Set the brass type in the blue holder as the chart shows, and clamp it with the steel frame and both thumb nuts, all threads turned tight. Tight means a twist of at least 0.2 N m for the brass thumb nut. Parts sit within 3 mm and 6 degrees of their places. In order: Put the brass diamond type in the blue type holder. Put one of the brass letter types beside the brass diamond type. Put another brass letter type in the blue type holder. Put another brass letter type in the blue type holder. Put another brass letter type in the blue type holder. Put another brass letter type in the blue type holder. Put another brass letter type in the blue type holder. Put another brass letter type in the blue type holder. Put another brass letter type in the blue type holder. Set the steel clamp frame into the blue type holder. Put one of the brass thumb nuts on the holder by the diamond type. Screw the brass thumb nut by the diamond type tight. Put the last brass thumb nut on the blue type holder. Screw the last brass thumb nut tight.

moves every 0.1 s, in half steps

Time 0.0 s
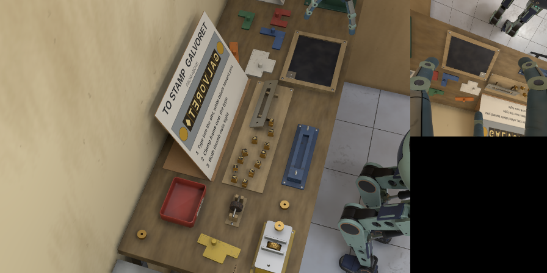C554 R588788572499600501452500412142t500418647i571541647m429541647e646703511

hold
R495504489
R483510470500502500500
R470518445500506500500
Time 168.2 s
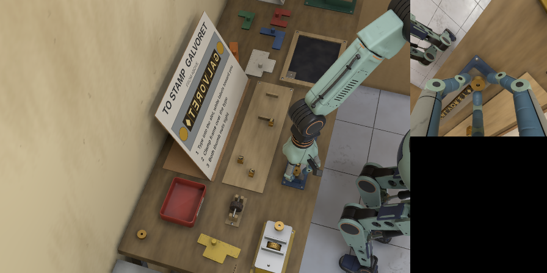C554 R556840466500600500400500499032t500476647i522512647m479511646e613716491

R502500499499384498500m500502500
R500500500499394498500
R498504501500434500500
R500506500
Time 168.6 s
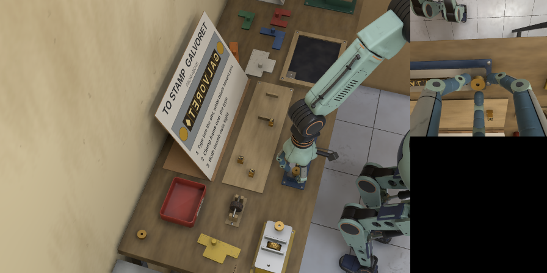C554 R556841466500600500425500434033t500476647i522512647m479513647e613717491

hold
hold
hold
Rt500506500i496498500m504497500
R500502500500502500500
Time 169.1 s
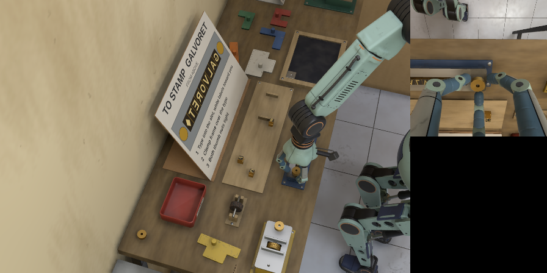C554 R556841465500600500426500433033t500476647i521512647m479513647e613717490

R500502500500504500500t500506500i496498500m504497500
R500500500500504500500t500500499i496497500m504497500
R499500498500506500500t500500499i496497500m500499500
R499500498500512500500i496497500
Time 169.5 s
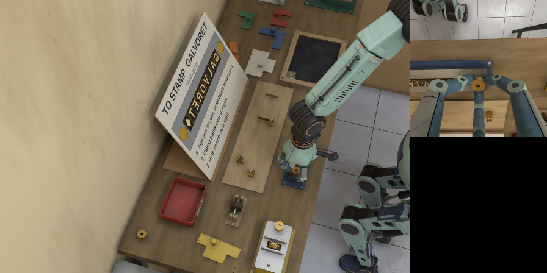C554 R556841465500600500424500435024t500479647i516509647m483510647e612717490

R500500500500524500500t500502499i499500499m502499499
R500500500500534500500t500511496i489495494m514492494
R500500500500536500500t500518492i480490488m522487487
R500500500500538500500i480490488m521487487
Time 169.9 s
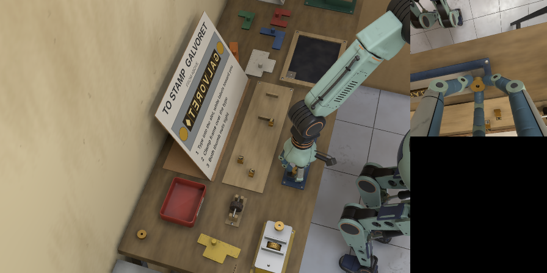C554 R556841465500600500413500451020t500481646i515508646m484510647e612717490

R500500500500538500500m520486487
R500500500500538500500t500518491i477490486m521484486
R502500499500538500500t500521489i473490483m522481483
R500498497500538500500t500523487i470490481m523478481
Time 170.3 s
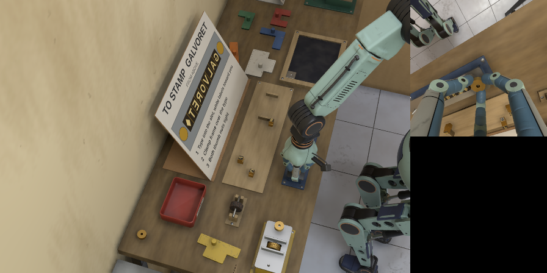C554 R556841466500600500402500480019t500482646i516504646m488513646e612717490

R500498500500540500500i470492481m522477481
R500498500501538502500i471494483m522475481
R500498500501538502500m521473481
R498498501500538500500i471497482m519471480
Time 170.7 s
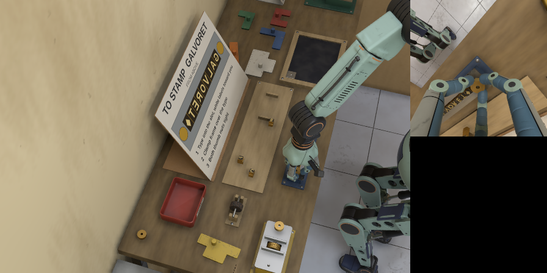C554 R556841465500600500400500509018t500482646i515501645m489515646e612717490

R500498503500540500500i470498483m518470480
R500498503500538500500i471501484m518468480
R502498506500528500500
R502498506500518500500i473504486m517466480
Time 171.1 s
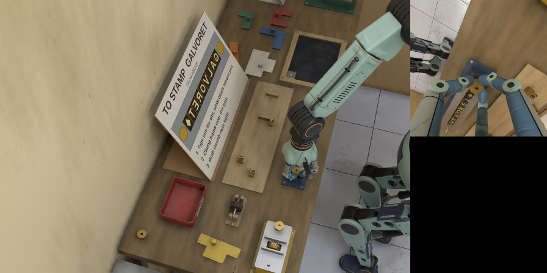C554 R556841465500600500405500532016t500483645i512501644m490516645e612717490

R504498505500514500500t501522488m516465479
R505498506500514500500
R505498506500514500500t501522488i475503487m515464479
R505498506502512499500
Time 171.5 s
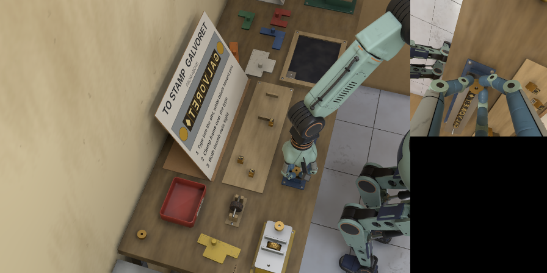C554 R556841465500600500410500543016t500482646i511502644m490515645e612717490

R505498506502508499500t501522487i475504487
hold
R501500502500498500500
hold
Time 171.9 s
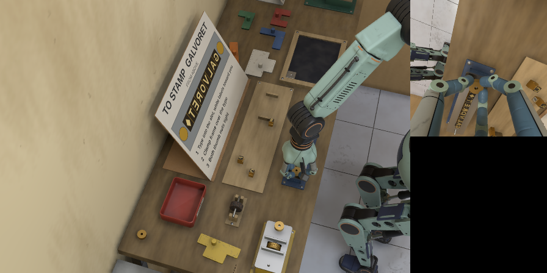C554 R555841465500600500411500545015t500482646i510505644m490515645e612717490

hold
Rt501523487i476503487
hold
R502498503t501514493i485499493m515478487
R502496503t500502499i497500499m502496499
R502494503t500498500i501500500m498501500
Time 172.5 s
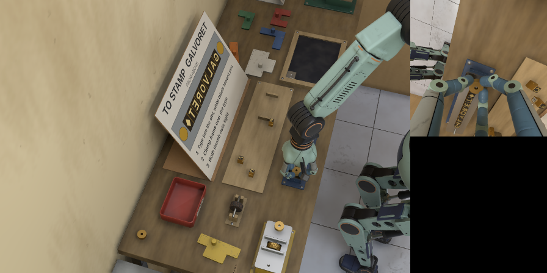C554 R555841465500600500411500545018t500481646i512504645m490516646e612717490

R501490502t500496500i502503500m496501500
R501476502t500493500i508506500m491502500
R501450502t500492500i510508501m490501500
R503430510t500496501m490498501
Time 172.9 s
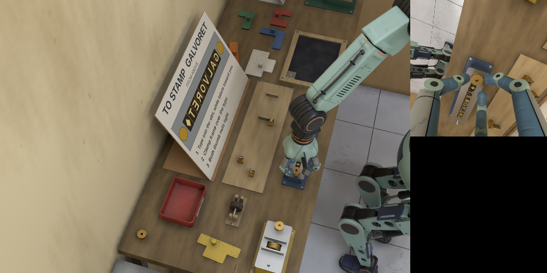C554 R556833465500600500411500545034t500473646i520511645m481518646e615715491

R512422533500494500500m494496501
R520432562500490500500i502502501
R529460588499486498500
R534488601500486497500
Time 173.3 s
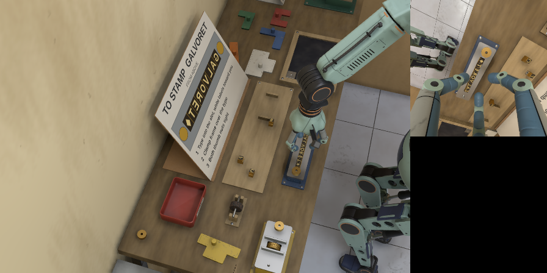C554 R561822480500600499407500538038t500473647i523514646m477514647e627708498

R534498604502486499500
R531500594502488499500
R525500571502492499500
R515502544
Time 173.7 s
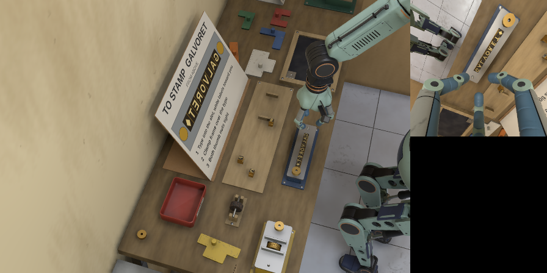C554 R566821497500600499405500531038t500473647i523514646m477514647e635705504

R506502518
R501500504
hold
hold
hold
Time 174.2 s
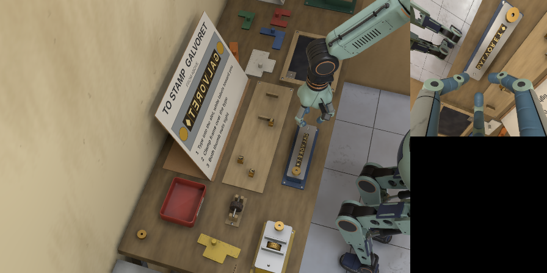C554 R567822499500600500405500531038t500473647i523514646m477514647e635705504

B500502500
B500506500
B501509500
B501512500
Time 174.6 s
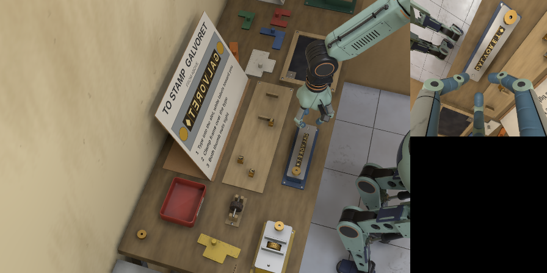C554 R566822498500600500405500531038t500473647i523514646m477514647e634705502

B501516500
B501519500
B501521500
B502524500
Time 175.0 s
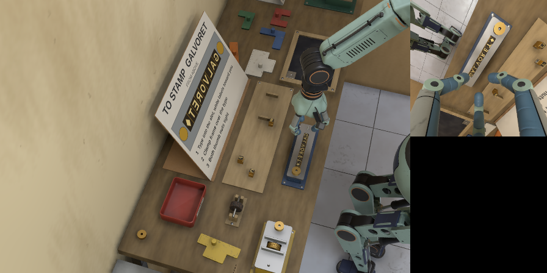C554 R562822492500600500405500531038t500473647i523514646m477514647e630705496

B502527500
B502529500
B502531500
R500500500 B502532500
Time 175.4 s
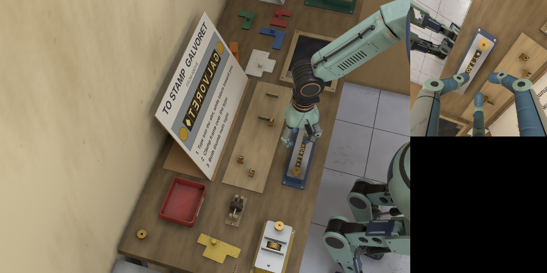C554 R555822480500600500405500531038t500473647i523514646m477514647e623705485

B502534500
B502536500
B502537500
B503539500
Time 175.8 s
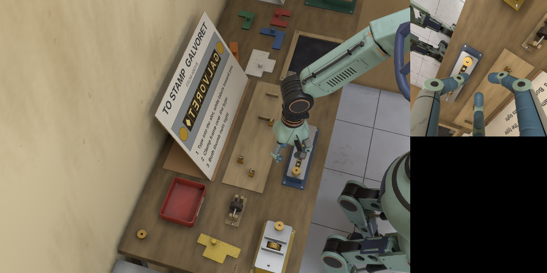C554 R547822467500600500405500531038t500473647i523514646m477514647e615705472

B503539499
B503539499
B502539500
B502539500
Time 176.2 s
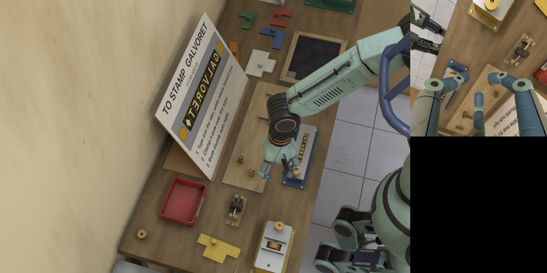C554 R538822453500600500405500531038t500473647i523514646m477514647e606705457

B502538500
B503538500
B503537500
B502536500
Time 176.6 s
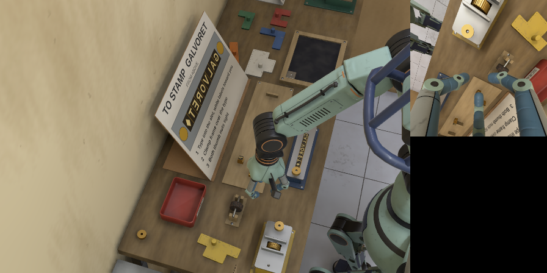C554 R530822441500600500405500531038t500473647i523514646m477514647e597705443

B502534500
B502532500
B502530500
B502528500
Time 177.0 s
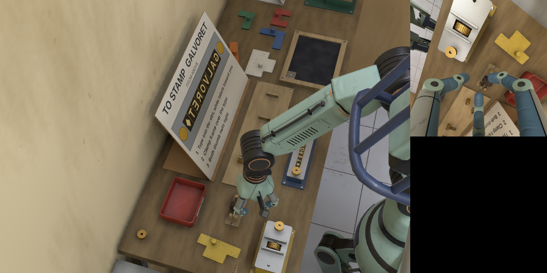C554 R521822427500600500405500531038t500473647i523514646m477514647e590705431

B502525500
B501523500
B501520500
B501517500
